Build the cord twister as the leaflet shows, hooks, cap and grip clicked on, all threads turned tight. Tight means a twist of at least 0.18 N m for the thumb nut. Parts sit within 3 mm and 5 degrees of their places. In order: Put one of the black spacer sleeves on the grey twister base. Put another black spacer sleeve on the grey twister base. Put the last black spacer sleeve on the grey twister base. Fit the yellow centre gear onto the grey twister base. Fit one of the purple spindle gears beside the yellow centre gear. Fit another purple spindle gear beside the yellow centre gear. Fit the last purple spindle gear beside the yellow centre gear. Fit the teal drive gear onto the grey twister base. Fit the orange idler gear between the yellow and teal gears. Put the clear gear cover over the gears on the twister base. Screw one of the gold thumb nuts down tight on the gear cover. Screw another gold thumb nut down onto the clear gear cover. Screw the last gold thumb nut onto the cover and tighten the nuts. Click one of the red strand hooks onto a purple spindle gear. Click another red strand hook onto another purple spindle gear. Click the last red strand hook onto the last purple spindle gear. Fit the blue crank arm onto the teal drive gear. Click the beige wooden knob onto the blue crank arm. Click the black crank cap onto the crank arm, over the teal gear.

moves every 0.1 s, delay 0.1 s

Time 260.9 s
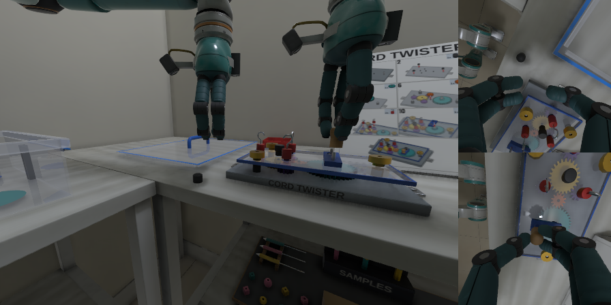C512 R537504308500600500528500596009t500487645i512513647m488513647e595435262 L493508322499600500504500600032t500525633i512476634m488476634e419445330 E528512

Lt500544510i500455509m500455509
Lt500532502i500468502m500468502
Lt500517498i500484499m500484499
Li500494499m500494499
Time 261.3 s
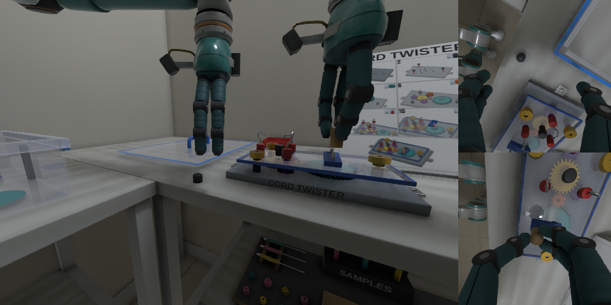C512 R537504308500600500528500596009t500487645i512513647m488513647e595435262 L493508322499600500504500600125t500571647i512429647m488429647e419445330 E528512

hold
R500500500501500499500 L499500499t500496500i500504500m500504500
R497501499503500495500 L494498493t500488500i500512500m500512500
R494503497505500491500 L488499487500499500500
R495503497504500493500 L486508485t500490499i500510499m500510499
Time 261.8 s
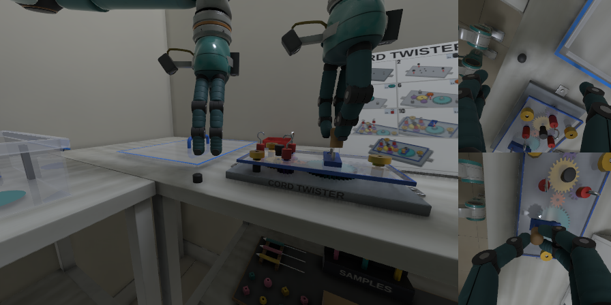C512 R537504308503600502528498596009t500487645i512513647m488513647e594435263 L492508321499600500504500600122t500570646i512431647m488431647e418445330 E528512

R498502499 L488518487499499500500t500493499i500510499m500510499
R501505501 L493520492499499500500t500494500i500511500m500511500
R501508501 L496516496t500494500i500512500m500512500
R500508500 L498509498t500494500i500513500m500512500
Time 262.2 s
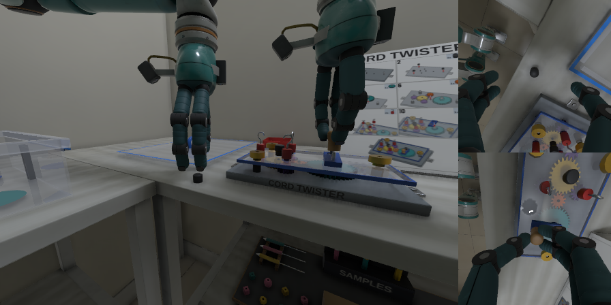C512 R536506307509599505527493596009t500487645i512513647m488513647e592434264 L487515316500600500502500600095t500558646i512447647m488447647e414447329 E528512

R500506500 Lt500493500i500512500m500512500
R500504500 Lt500492500i500512500m500512500
R500503500 Lt500491500i500512500m500512500
Lt500491500i500512500m500512500
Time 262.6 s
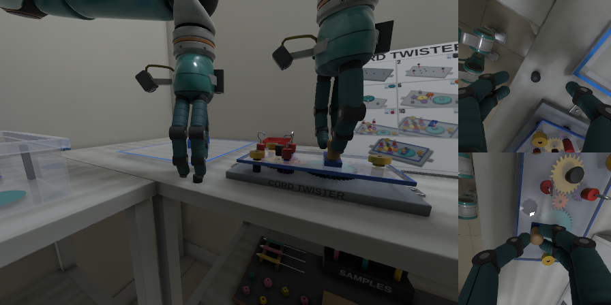C512 R536508307509599505527493596009t500487645i512513647m488513647e592435264 L487516315500600500502500600072t500550646i512461647m488461647e414448329 E528512

R500501500 Lt500491500i500512500m500512500
Lt500491500i500512500m500512500
Lt500489500i500511500m500512500
Lt500488500i500505500m500505500
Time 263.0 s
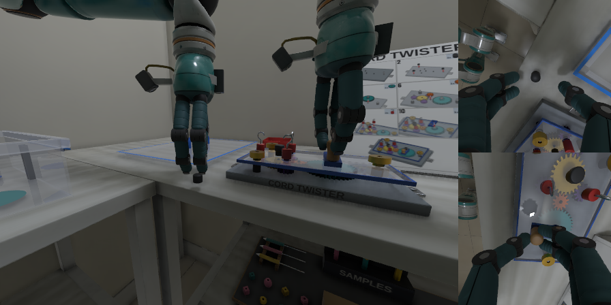C512 R536509307509599505527493596009t500487645i512513647m488513647e592435264 L487516316500600500502500600047t500539646i512475647m488474647e414448329 E528512

Lt500488500i500504500m500505500
Lt500488500m500502500
Rm500492497 Lt500498499i500503499m500503499
Lt500496499i500505499m500505499
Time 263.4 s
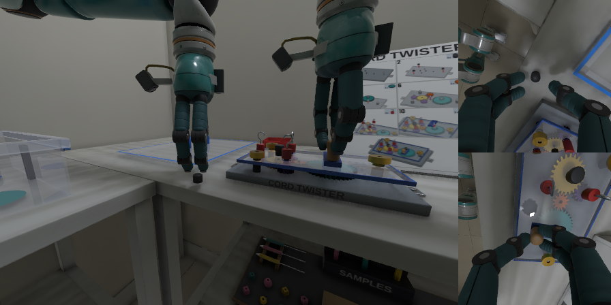C512 R536509307509599505527493596009t500487645i512513647m488513647e592435264 L487516316500600500502500600028t500525646i512480647m488480647e414448329 E528512

Lt500496500i500501500m500501500
Lt500496500i500501500m500501500
Rt500508497m500493497 Lt500494498i500503499m500503499
Rt500504499i500497499m500497499 Lt500499500i500499500m500499500
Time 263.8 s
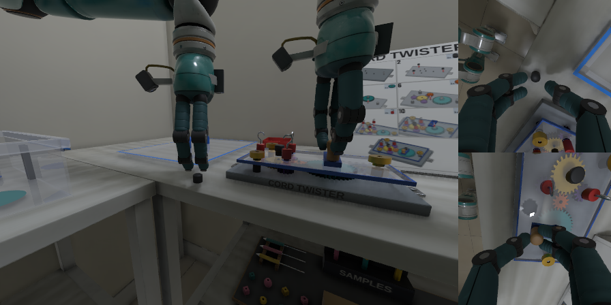C512 R536509307509599505527493596009t500487645i512513647m488513647e592435264 L487516316500600500502500600022t500522645i512482646m488482646e414448329 E528512

Rt500499500i500501500m500501500 Lm500498501
R500501500t500498500i500502500m500502500 Lt500501501i500497501m500497501
Rt500497500i500503500m500503500
Rt500497500i500504500m500504500
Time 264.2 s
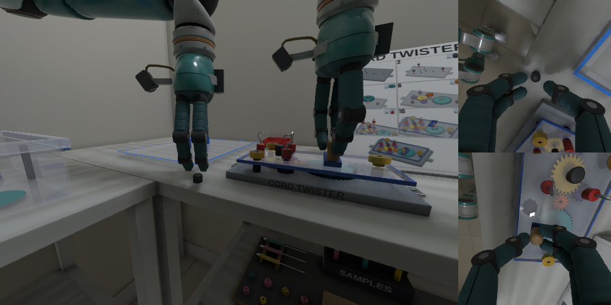C512 R536509307509599505527493596012t500485646i512514647m488514647e592435264 L487516316500600500502500600022t500521645i512482646m488482647e414448329 E528512

Rt500497500i500504500
R500500500
hold
hold
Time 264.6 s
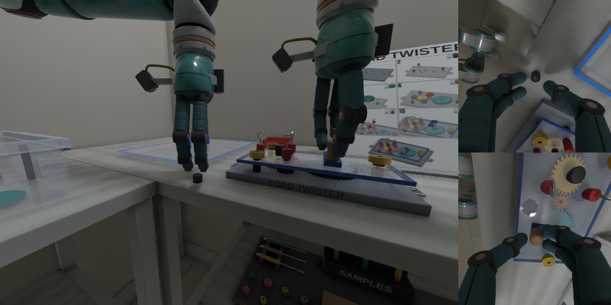C512 R536509307509599505527493596020t500481646i512518647m488518647e592435265 L487516316500600500502500600023t500521645i512481647m488481647e414448329 E528512

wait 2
R500499500
hold
R500498500
R500495501
R501489501
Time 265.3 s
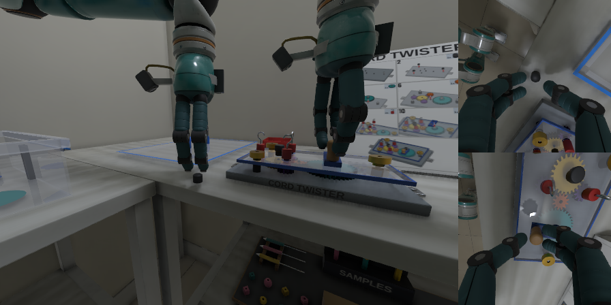C512 R536508307509599505527493596020t500481646i512518647m488518647e592435264 L487516316500600500502500600023t500521645i512481647m488481647e414448329 E528512

R502488505
R504491510
R505496513
R505500512e497500502
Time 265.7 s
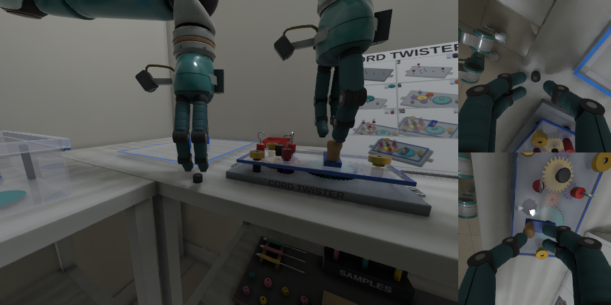C512 R537504310509599505527493596020t500481646i512518647m488518647e592434264 L487516316500600500502500600023t500521645i512481647m488481647e414448329 E528512

R503502508
R501502504
R500505502
R501508501
